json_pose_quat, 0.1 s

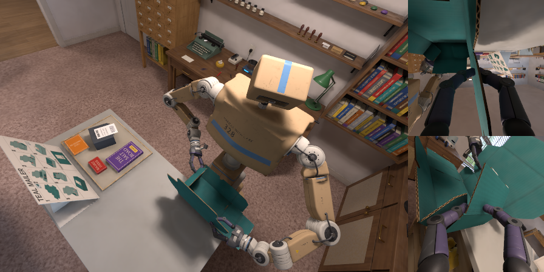R 257 -89 987, 66 74 -15, 63 -43 64, 26, tips 0 -22 145, 0 21 144. L 412 140 1019, 10 -93 -35, 99 12 -2, 0, tips 0 6 145, 0 -7 145. Base. Camera 677 128 1932, -53 -30 -79, -64 75 15
{"right": {"position": [0.257, -0.089, 0.987], "rotation": [0.045, -0.542, -0.531, -0.650], "gripper": 0.026, "thumb": [0.000, -0.022, 0.145], "index": [0.000, 0.021, 0.144]}, "left": {"position": [0.412, 0.140, 1.019], "rotation": [0.420, 0.541, 0.619, -0.386], "gripper": 0.000, "thumb": [0.000, 0.006, 0.145], "index": [0.000, -0.007, 0.145]}, "base": [0.000, 0.000, 0.000]}

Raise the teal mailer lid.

{"right": {"position": [0.258, -0.088, 0.987], "rotation": [0.046, -0.541, -0.534, -0.648], "gripper": 0.030, "thumb": [0.000, -0.023, 0.145], "index": [0.000, 0.024, 0.146]}, "left": {"position": [0.411, 0.140, 1.013], "rotation": [0.415, 0.541, 0.622, -0.386], "thumb": [0.000, -0.018, 0.130], "index": [0.000, 0.027, 0.122]}}
